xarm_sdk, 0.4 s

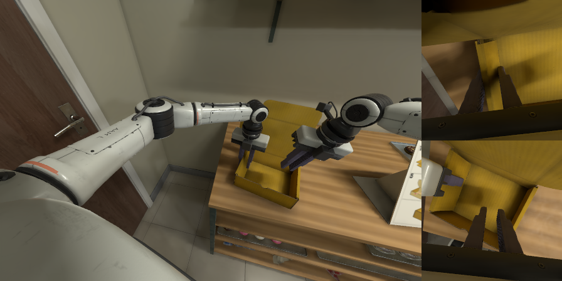R 551 -54 952, 12 26 -96, 29 -93 -22, 20. L 572 96 857, 1 -1 -100, 0 -100 1, 24. Base. Head 28 41. Camera 143 38 1344, 67 35 -65, 47 -89 0
right.set_servo_cartesian([551.1, -53.6, 952.3, -167.2, -10.8, 14.7])
right.set_gripper_position(134)
left.set_servo_cartesian([572.4, 96.4, 856.7, 179.4, -0.7, 0.2])
left.set_gripper_position(160)
base.move(0.0, 0.0, 0.0)
head.move(27.7, 41.0)

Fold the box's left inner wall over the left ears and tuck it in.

right.set_servo_cartesian([518.2, 6.6, 950.1, -166.9, -34.3, 22.8])
right.set_gripper_position(23)
left.set_servo_cartesian([570.6, 108.4, 846.7, 180.2, 0.2, 0.3])
left.set_gripper_position(80)
base.move(0.1, 0.0, 0.0)
